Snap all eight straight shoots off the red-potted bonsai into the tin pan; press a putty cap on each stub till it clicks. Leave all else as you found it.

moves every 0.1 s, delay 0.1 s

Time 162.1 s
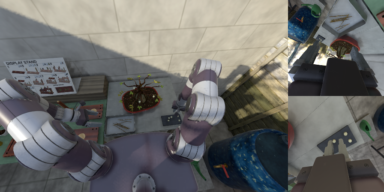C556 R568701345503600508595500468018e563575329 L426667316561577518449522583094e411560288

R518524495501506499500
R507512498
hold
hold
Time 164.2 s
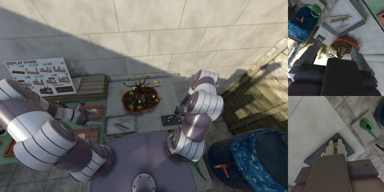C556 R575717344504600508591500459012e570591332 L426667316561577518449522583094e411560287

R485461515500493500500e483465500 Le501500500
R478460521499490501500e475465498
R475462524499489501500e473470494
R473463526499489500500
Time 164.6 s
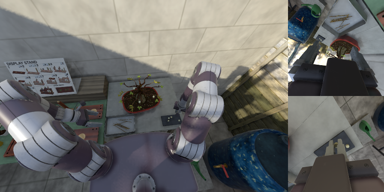C556 R570703349503600509594500467012e564578331 L426668317561577518449522583094e411561288

R473461527500489500500
R474462527500490500500
R474463526500491501500
R474464527500491501500
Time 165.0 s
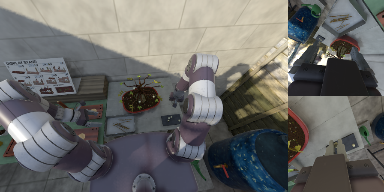C556 R559687360502600509598499482012e553566327 L426668316561577518449522583094e411561287

R474463528500491501500
R473465528499491500500
R472466529500491500500
R470469531500492500500
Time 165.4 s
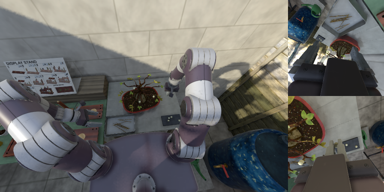C556 R548672372501600509600500495012e546559325 L426668316561577518449522583094e411561287

R469473532500492501500
R470478532500493501500
R473483529500493501500
R483492518
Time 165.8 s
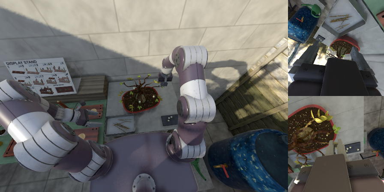C556 R535660385500600508600500506012e539559326 L426668316561577518449522583094e411561287

R493499507501498500500
hold
R501500498
hold
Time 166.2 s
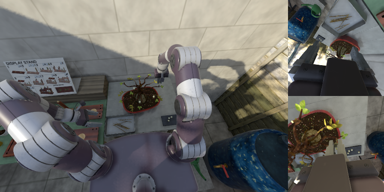C556 R530659390499600509599500510012e537561328 L426668316561577518449522583094e411561287

R501500499
hold
hold
R501506499
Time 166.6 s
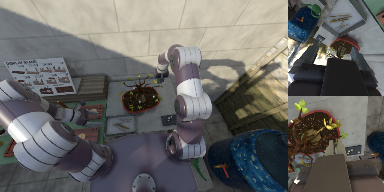C556 R530659389499600509599500510012e537561328 L426668316561577518449522583094e411561287

R501513499
R501514499
R500509499
R500505499
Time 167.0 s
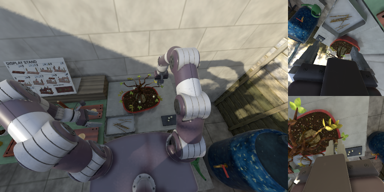C556 R530663390499600509599500510012e537563330 L426668316561577518449522583094e411561287

R501504499
R501504499
R501504499
R500505499
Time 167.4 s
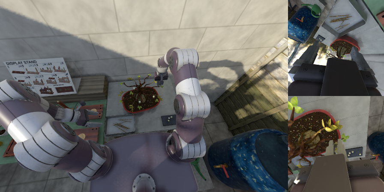C556 R530666390499600509599500510012e537565331 L426668316561577518449522583094e411561287

R501507499
R501508499
R501507499
hold
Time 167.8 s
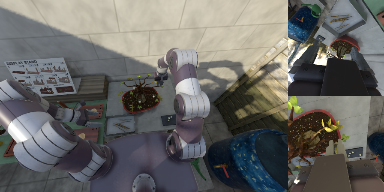C556 R530666390499600509599500510012e537565332 L426668317561577518449522583094e411561288

hold
R501504499
R501501499
R501499499
